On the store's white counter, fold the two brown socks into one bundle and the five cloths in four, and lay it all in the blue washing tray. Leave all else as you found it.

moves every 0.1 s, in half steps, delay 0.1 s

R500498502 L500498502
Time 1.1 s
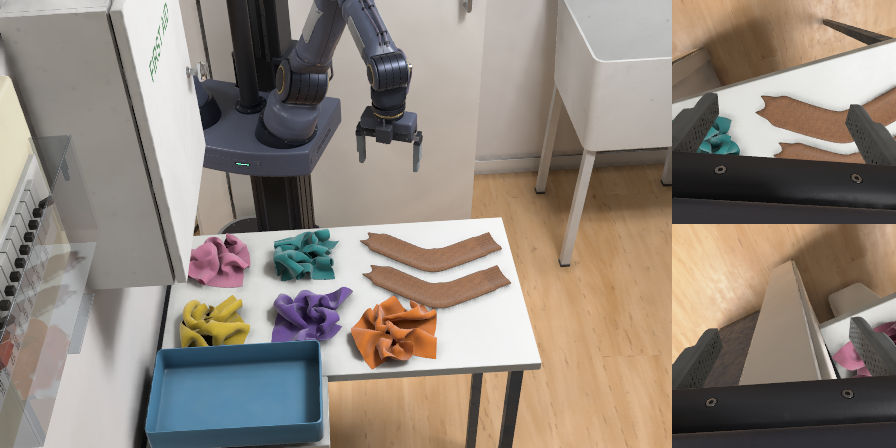C540 R391768639500600500594500467110e366698713 L518772620500600500594500467110e498698695

B501503503
B505512511
R502500502 B510524521
B514536531
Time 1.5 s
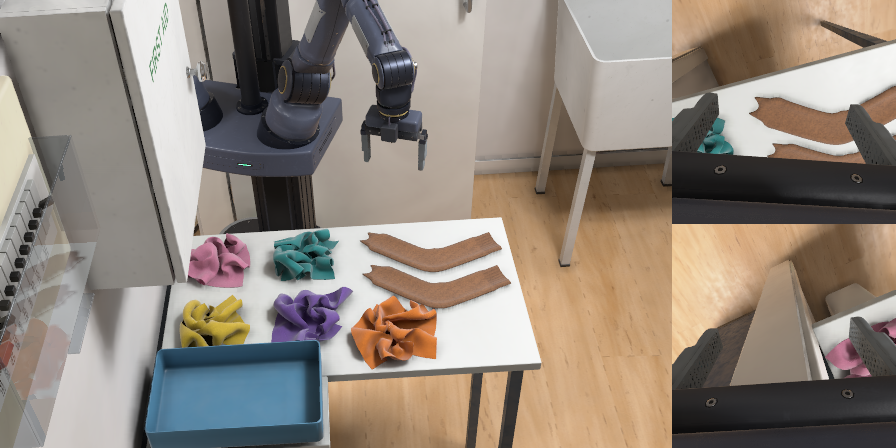C540 R395768637500600500595500469110e368698710 L523772621500600500595500469110e500698694

B518546539
B520554546
B522558551
B522559552
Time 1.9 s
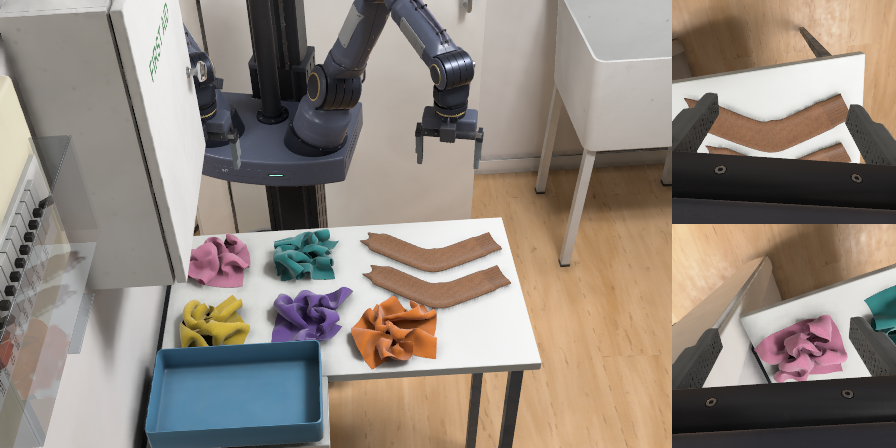C540 R427768619500600500598500481110e388698692 L555772619500600500598500481110e521698690

B522559551
L496496505 B520556548
B518548542
B515540535
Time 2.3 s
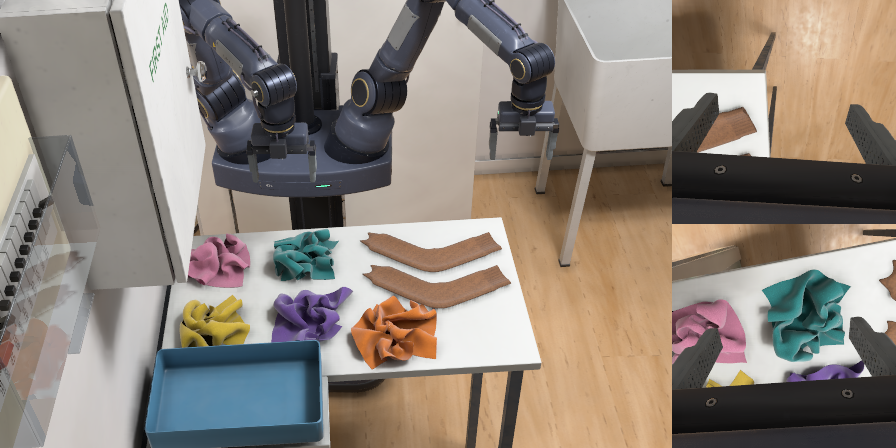C540 R467768605499600500600501496110e417698670 L594773624500600500600500496110e549698689

B512530526
B508519516
hold
hold
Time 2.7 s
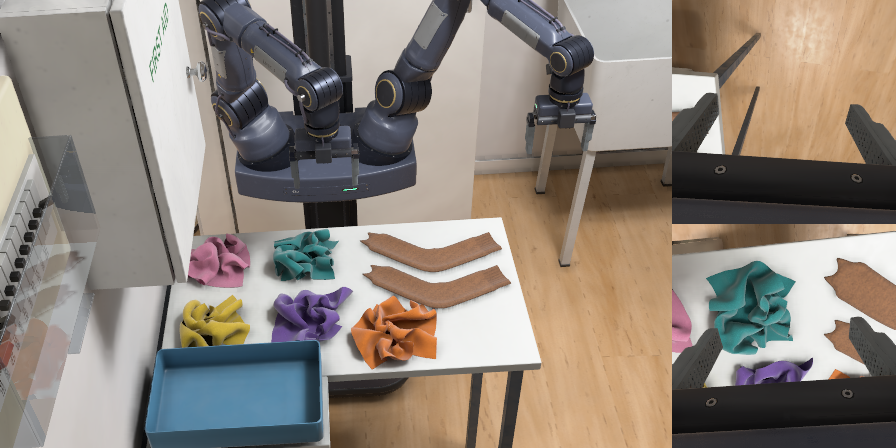C540 R485768600499600500600501502110e434698661 L611773628500600500600500502110e564698690

hold
hold
hold
hold
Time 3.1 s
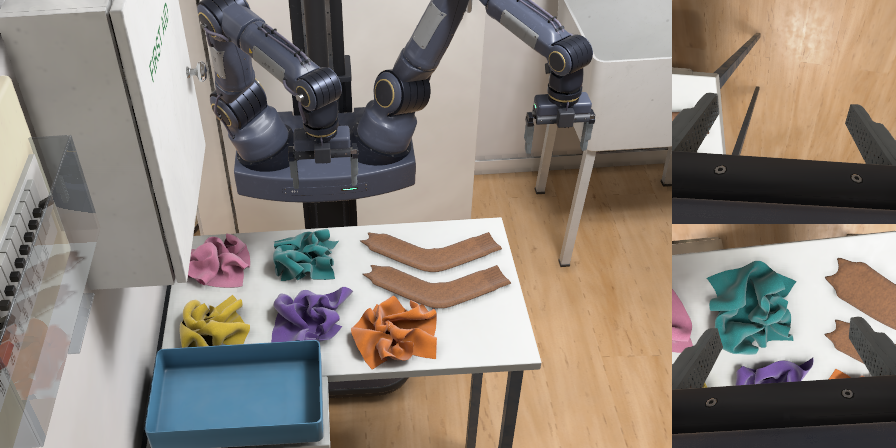C540 R484768600500600500600500502110e435698660 L610772628500600500600500502110e564698690

R496498502
hold
hold
hold
B502501500
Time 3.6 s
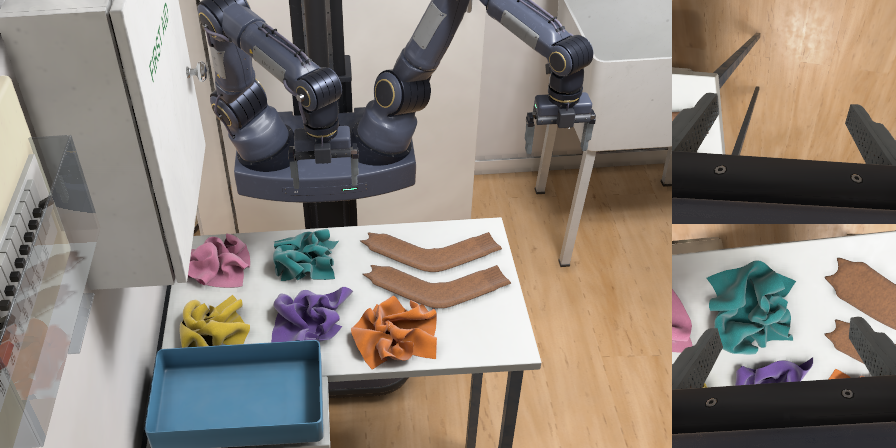C540 R484768600500600500600500502110e435698660 L610772628500600500600500502110e565698690

B509507500
B521515501
B532524501
B541530502
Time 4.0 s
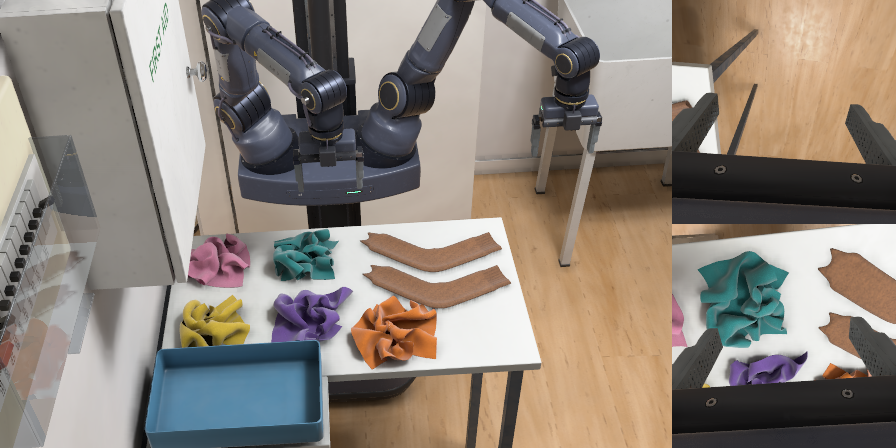C540 R488768595500600500600500502110e438698656 L614772623500600500600500502110e568698686

B544532502
B544532502
B539529501
B530522501
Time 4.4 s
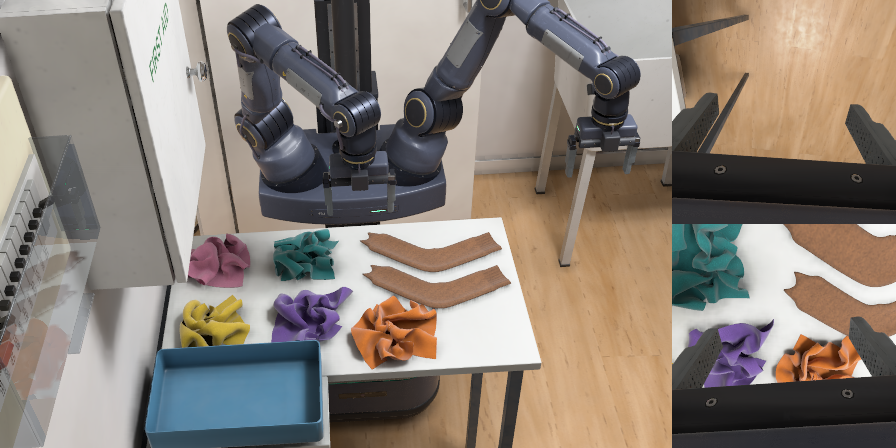C540 R504768576500600500600500503110e452698638 L629773604500600500600500503110e582698668

B517512501
hold
hold
hold
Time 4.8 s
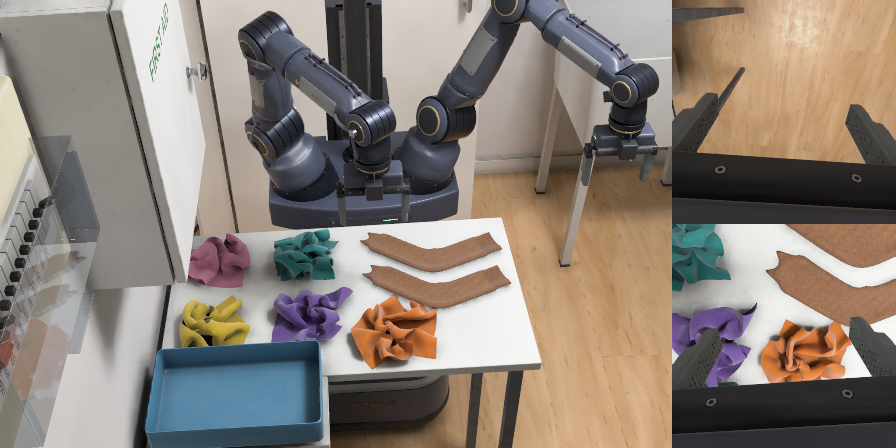C540 R508768570500600500600500503110e458698630 L634772599500600500600500503110e588698661

hold
hold
hold
hold
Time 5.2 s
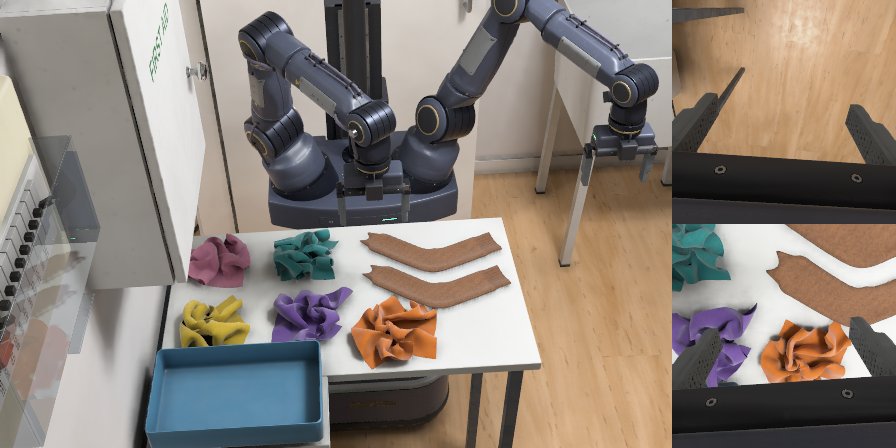C540 R508768570500600500600500503110e458698630 L634773598500600500600500503110e588698660

E499501
E483506
E455517
E422529
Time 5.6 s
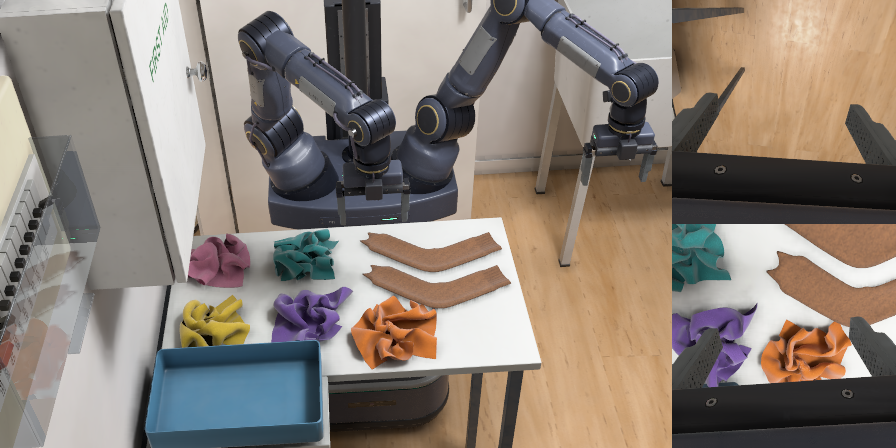C540 R508768570500600500600500503110e458698630 L634772599500600500600500503110e588698660

E400538
E399538
E420530
hold
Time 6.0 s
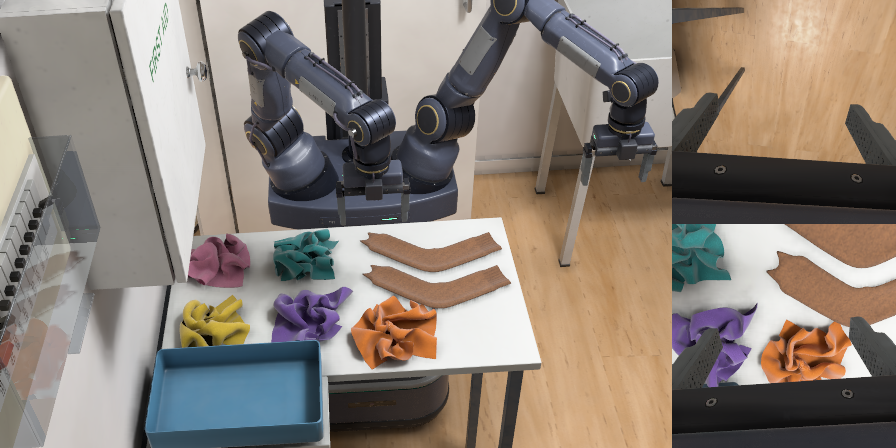C540 R508768570500600500600500503110e458698630 L634772599500600500600500503110e588698660

hold
hold
hold
hold
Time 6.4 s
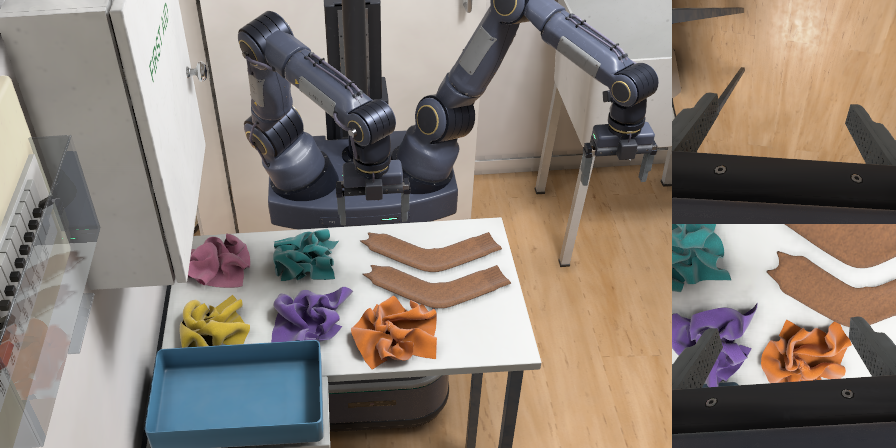C540 R508768570500600500600500503110e458698630 L634772599500600500600500503110e588698660

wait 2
R500506502500494500496 L484504495500506500496
R502514502500488500492 L470512487500514500492
R502520502500484500500 L459516483500520500500
R502522502500484500486 L455518480500522500489
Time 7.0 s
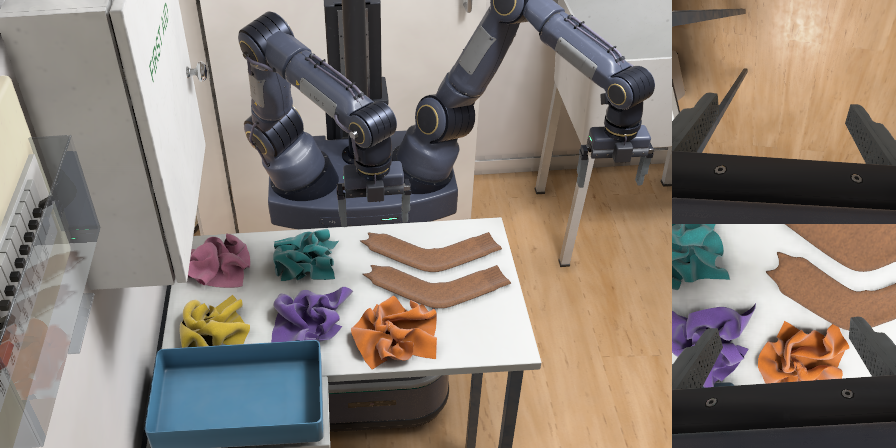C540 R509770570500600500600500507110e459699629 L631774597500600500600500498107e588698660

R502524502500482500500 L449520478500524500500
R504526500500480500494 L447522476498526500494
R506528502500476500500 L443524476498528500500
R506530502500476498493 L439524474500530500493
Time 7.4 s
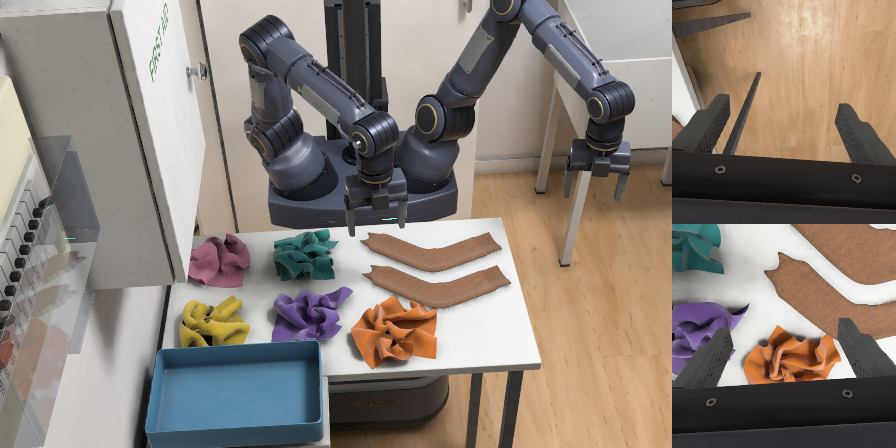C540 R510775570499600501598501521090e459699627 L621779592500600500598500481090e587698660

R504532502498476498500 L435526472500532500500
R504532502498474500493 L433528470500534500493
R506532502500472500500 L433530470500534500500
R506532502500474500493 L431528470500532500493
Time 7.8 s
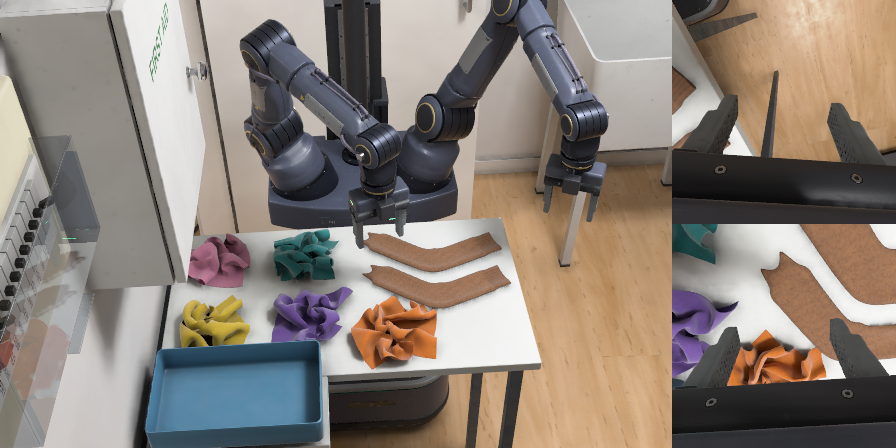C540 R511782570500600500592500539076e460701625 L608785586500600500591500458076e588699657

R506534502500474500500 L429528468498534500500
R506534502500474500493 L431528470498534500493
R506534500500474498500 L433530470500532500500
R506532502500474498494 L435528470500532500493
